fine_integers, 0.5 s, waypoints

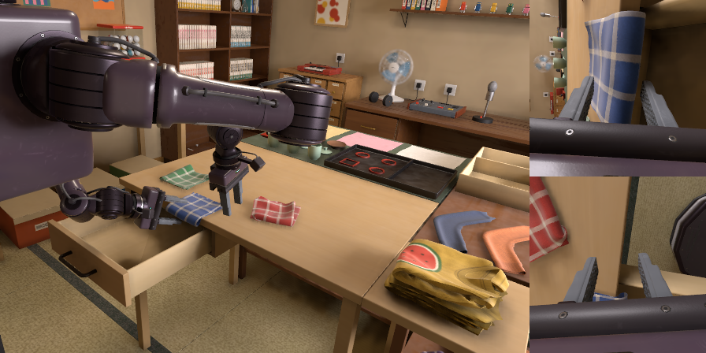R 470 -137 872, 17 0 -98, -97 -17 -17, 45. L 466 63 780, 90 -25 -37, -38 0 -93, 53. Base. Camera -202 -709 1332, 75 53 -39, 60 -80 6
46983,-13708,87164,-23135,19421,-2024,4550,46629,6342,77981,-14032,16596,-12222,5268,0,0,0

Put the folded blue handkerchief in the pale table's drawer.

46974,-13695,87170,-23136,19425,-2021,4550,46624,6304,78723,-14020,16553,-12284,3033,0,-7,3
